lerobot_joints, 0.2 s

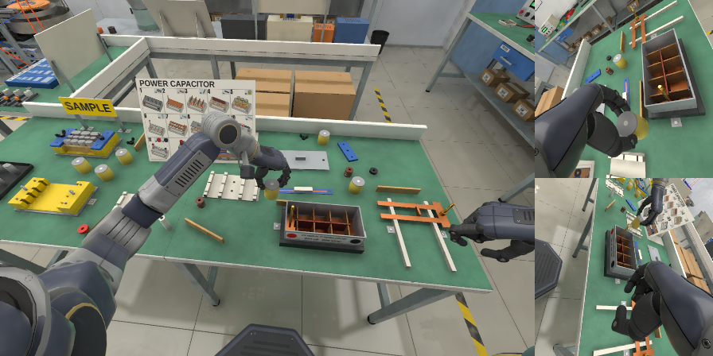R joints 94 61 -61 101 99 -105 -59, 334 -377 207, 0 0 -100, 41 91 0, 13, tips 17 27 106, 17 66 108, 6 44 74, -10 40 66, -22 40 59. L joints 28 52 -58 88 62 -80 -23, 509 38 141, -1 1 -100, -42 91 1, 37, tips 15 -20 124, 24 -72 125, 6 -72 125, -10 -42 57, -21 -41 52. Torso joints 590. Base. Head 6 50. Camera 111 8 646, 64 7 -77, 11 -99 0
{"right_j1.pos": 94.3, "right_j2.pos": 60.8, "right_j3.pos": -61.0, "right_j4.pos": 101.0, "right_j5.pos": 99.2, "right_j6.pos": -105.2, "right_j7.pos": -59.4, "right_grip.pos": 13, "right_thumb_x.pos": 17.3, "right_thumb_y.pos": 27.4, "right_thumb_z.pos": 106.3, "right_index_x.pos": 17.3, "right_index_y.pos": 66.4, "right_index_z.pos": 107.7, "right_middle_x.pos": 6.4, "right_middle_y.pos": 43.5, "right_middle_z.pos": 74.0, "right_ring_x.pos": -9.7, "right_ring_y.pos": 40.2, "right_ring_z.pos": 66.0, "right_little_x.pos": -21.5, "right_little_y.pos": 39.5, "right_little_z.pos": 59.1, "left_j1.pos": 27.5, "left_j2.pos": 52.3, "left_j3.pos": -58.0, "left_j4.pos": 88.2, "left_j5.pos": 62.1, "left_j6.pos": -80.2, "left_j7.pos": -23.1, "left_grip.pos": 38, "left_thumb_x.pos": 15.2, "left_thumb_y.pos": -20.0, "left_thumb_z.pos": 124.2, "left_index_x.pos": 24.2, "left_index_y.pos": -71.7, "left_index_z.pos": 125.4, "left_middle_x.pos": 6.5, "left_middle_y.pos": -71.5, "left_middle_z.pos": 125.4, "left_ring_x.pos": -10.3, "left_ring_y.pos": -41.6, "left_ring_z.pos": 56.6, "left_little_x.pos": -21.4, "left_little_y.pos": -41.1, "left_little_z.pos": 51.5, "t1.pos": 589.8, "forward.pos": 0.0, "left.pos": 0.0, "turn_left.pos": 0.0, "pan.pos": 6.3, "tilt.pos": 50.1}

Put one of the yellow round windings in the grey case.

{"right_j1.pos": 94.5, "right_j2.pos": 60.7, "right_j3.pos": -60.9, "right_j4.pos": 101.1, "right_j5.pos": 99.4, "right_j6.pos": -105.3, "right_j7.pos": -59.4, "right_grip.pos": 13, "right_thumb_x.pos": 17.8, "right_thumb_y.pos": 27.1, "right_thumb_z.pos": 106.5, "right_index_x.pos": 17.8, "right_index_y.pos": 66.1, "right_index_z.pos": 107.5, "right_middle_x.pos": 6.4, "right_middle_y.pos": 43.7, "right_middle_z.pos": 73.8, "right_ring_x.pos": -9.8, "right_ring_y.pos": 40.2, "right_ring_z.pos": 65.3, "right_little_x.pos": -21.4, "right_little_y.pos": 39.5, "right_little_z.pos": 59.1, "left_j1.pos": 19.2, "left_j2.pos": 57.6, "left_j3.pos": -57.8, "left_j4.pos": 81.4, "left_j5.pos": 69.4, "left_j6.pos": -79.8, "left_j7.pos": -30.6, "left_grip.pos": 23, "left_thumb_x.pos": 16.7, "left_thumb_y.pos": -36.4, "left_thumb_z.pos": 120.8, "left_index_x.pos": 22.9, "left_index_y.pos": -62.1, "left_index_z.pos": 123.4, "left_middle_x.pos": 6.3, "left_middle_y.pos": -62.9, "left_middle_z.pos": 123.0, "left_ring_x.pos": -10.4, "left_ring_y.pos": -42.8, "left_ring_z.pos": 55.8, "left_little_x.pos": -21.2, "left_little_y.pos": -41.6, "left_little_z.pos": 51.0, "t1.pos": 589.8, "forward.pos": -0.3, "left.pos": -0.1, "turn_left.pos": 0.0, "pan.pos": 6.3, "tilt.pos": 50.1}
